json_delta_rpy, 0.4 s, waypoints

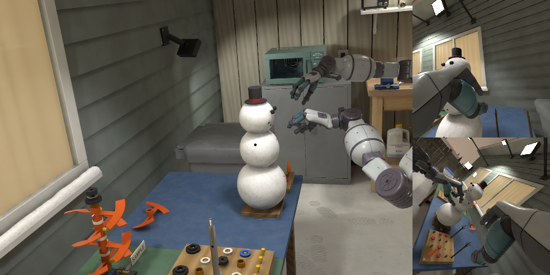R 718 -344 356, 46 32 -83, 33 80 49, 78, tips 21 9 153, 30 107 154, 6 107 154. L 719 -61 292, 81 -16 -57, -57 -43 -69, 11, tips 21 -36 153, 23 -80 155, 9 -54 93. Base. Camera 484 1828 914, 31 -90 -32, -95 -30 -10

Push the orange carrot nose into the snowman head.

{"right": {"position": {"x": -0.1, "y": 0.2, "z": 0.0}, "rotation": {"roll": 0.1, "pitch": 0.0, "yaw": 0.0}, "thumb": {"thumb_x": 0.1, "thumb_y": -0.2, "thumb_z": 0.0}, "middle": {"middle_x": 0.1, "middle_y": -0.6, "middle_z": 0.0}}, "left": {"position": {"x": 8.6, "y": -72.1, "z": -68.3}, "rotation": {"roll": 11.9, "pitch": 23.0, "yaw": -4.4}, "thumb": {"thumb_x": -0.1, "thumb_y": 0.3, "thumb_z": -0.2}, "index": {"index_x": -0.5, "index_y": 0.3, "index_z": -0.1}, "middle": {"middle_x": -0.1, "middle_y": 0.3, "middle_z": 0.2}}, "base": {"forward": 0.1, "left": 0.2, "turn_left": 0.0}}
